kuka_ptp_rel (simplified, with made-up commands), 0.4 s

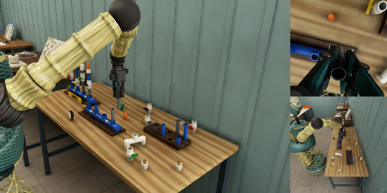R joints 134 29 39 108 -58 -59 65, 712 -140 203, 1 -1 -100, -22 -97 1, 16. Torso joints 538. Base. Camera -257 -1084 720, 74 57 -36, 62 -78 3

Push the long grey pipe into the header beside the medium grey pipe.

PTP_REL {A1 -0.18, A2 -4.66, A3 1.97, A4 3.92, A5 0.03, A6 3.40, A7 4.75}
GRIP(0.0)
